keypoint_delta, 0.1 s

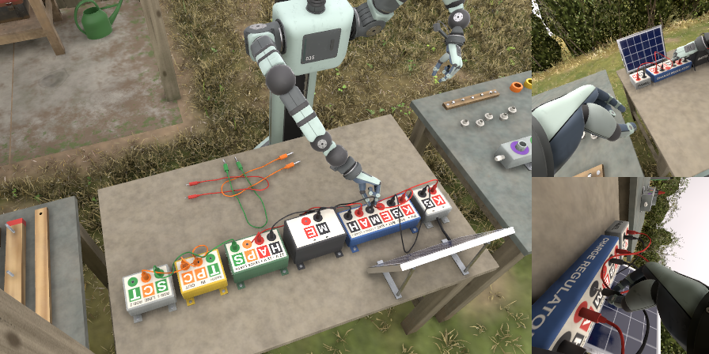R 346 1142 719, 17 72 -67, 98 -8 16, 1, tips 11 30 105, 13 50 106, 6 38 52, -8 36 47. L 617 985 1152, -50 84 -22, -41 0 91, 14, tips 13 -21 104, 13 -58 105, 5 -37 62, -8 -34 56. Base. Camera 1238, 0 81 58, 100 0 0

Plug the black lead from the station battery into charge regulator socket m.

R499503500505499501496500500t502513496i502486495m500500500r500500500 L500500500498500505502500496t500500500i500500500m500500500r500500500 B500500500
